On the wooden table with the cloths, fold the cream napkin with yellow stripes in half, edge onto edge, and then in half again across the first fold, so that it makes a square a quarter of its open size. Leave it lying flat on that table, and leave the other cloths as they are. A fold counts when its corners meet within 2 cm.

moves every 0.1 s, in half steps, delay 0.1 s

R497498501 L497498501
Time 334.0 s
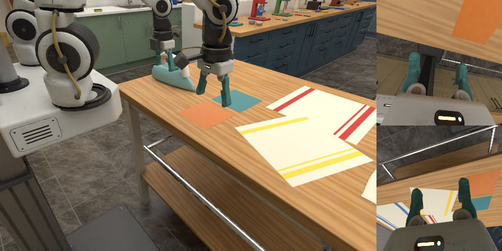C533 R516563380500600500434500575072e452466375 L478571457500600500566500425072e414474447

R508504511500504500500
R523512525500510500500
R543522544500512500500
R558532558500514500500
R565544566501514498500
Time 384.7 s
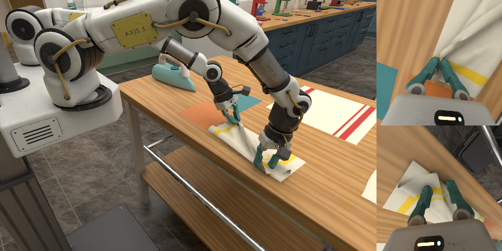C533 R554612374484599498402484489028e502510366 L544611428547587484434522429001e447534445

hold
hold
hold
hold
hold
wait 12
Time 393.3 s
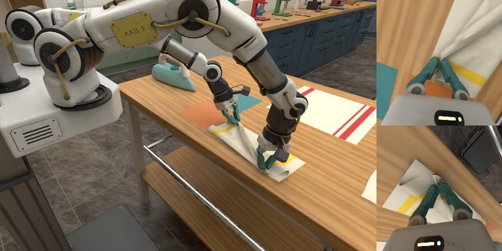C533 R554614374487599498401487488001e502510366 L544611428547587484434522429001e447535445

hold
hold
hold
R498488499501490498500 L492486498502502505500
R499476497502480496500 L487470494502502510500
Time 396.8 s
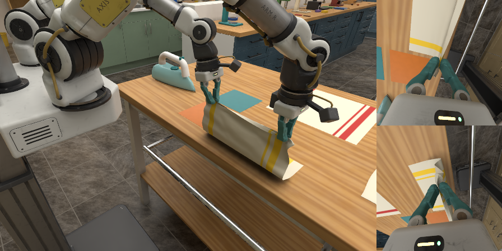C533 R559582365502600500425502434001e489489357 L521582410520597485425505434001e440501440

R548556546500502491500 L548556548500500487500
R548560544500500491500 L545562545500500487500
R545564540502502492500 L544564542500500487500
R542566537500502491500 L543566539500500487500
R539564535500502491500 L540566536501500485500
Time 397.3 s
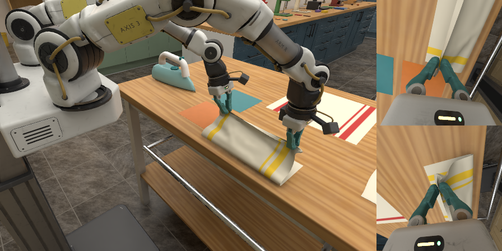C533 R572598377508600501424507435001e500504363 L534597422530594484426512434001e446517443

R530556529500500491500 L530556529501500485500
R522544520500500491500 L521544521501500485500
R514530512502502492500 L513530513502500487500
R507520508501502494500 L507520508502500487500
R503508504 L503508504
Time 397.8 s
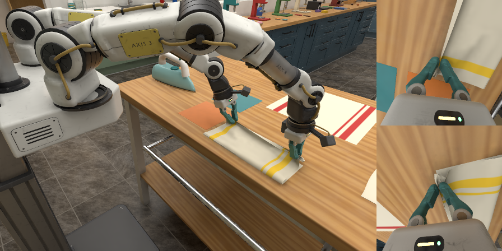C533 R579611383514599501424512436001e505519369 L541610428541590485428522435001e447534443

R499500502499500497500
L496498500
hold
hold
hold
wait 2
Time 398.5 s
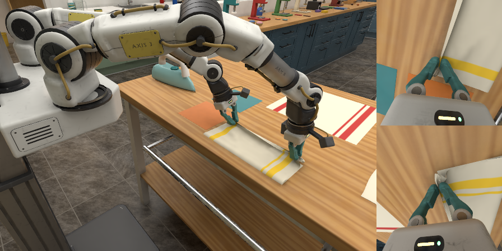C533 R580611383515599501424512436001e505519369 L542611428542589485428523434001e447534444

hold
hold
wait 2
R498498499500500500520 L496498500498500499517
hold
R496498500
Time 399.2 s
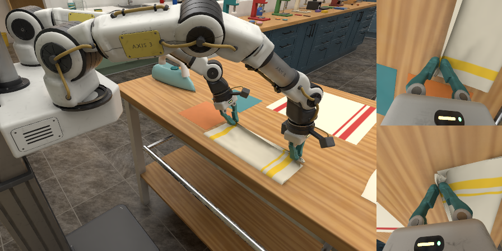C533 R580611383515599501424512436009e505519369 L542611428542589484428523434001e447534444

hold
hold
L496496500
R497494501 L496494500
R497486501 L497486501
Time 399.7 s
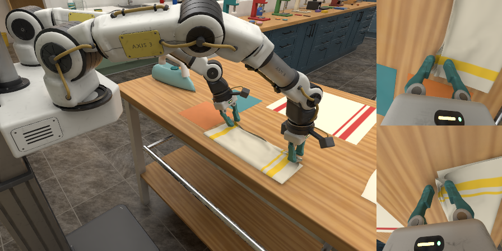C533 R580611383515599501424512436021e505519369 L542611428542589484428523434018e447534444

R497474501 L497476501
R496460500 L495460502
R496452500 L493452501
R496452500 L496450500
R497460501 L496462500
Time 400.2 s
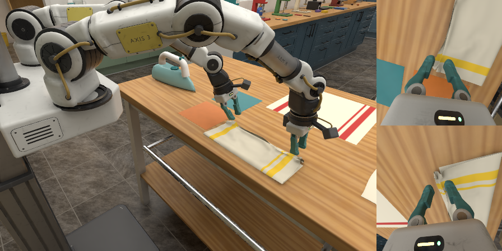C533 R580603383515599501424512436021e504514368 L542603428543589484428523434018e447528445

R497478501 L496478500
hold
hold
hold
R488504492499506502484
R482514487496510503500
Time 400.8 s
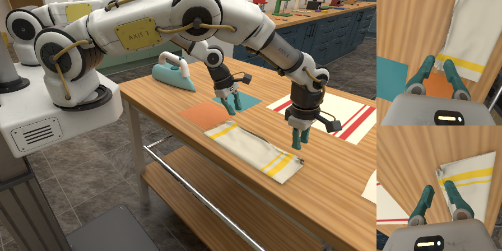C533 R580600383515599501424512436021e503512368 L542599428542589484428523434018e447524446

R482524487496512504500
R485532490495512506500
R488536492495514506500
R492536494496514504500
R493530496496514504500
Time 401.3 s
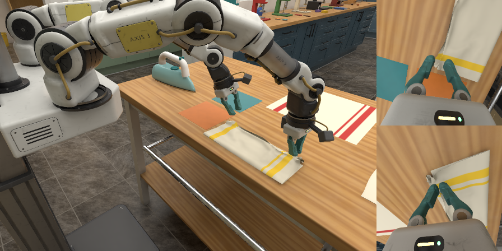C533 R577608380510599495417506445001e505516370 L542599428542589484428523434018e447524446

R494522499496512504500
R496510500496508503500
hold
hold
hold
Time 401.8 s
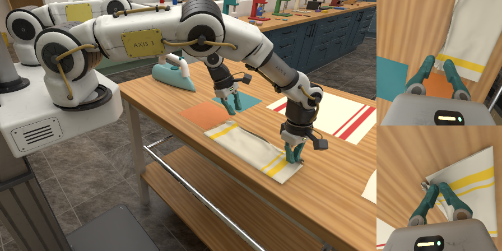C533 R576612380507599492413502451001e505520372 L542599428542589484428523434018e447524446

R496500500
R496508500
R496510500497498501500
R496506500
R497502501500500500500
R496502500
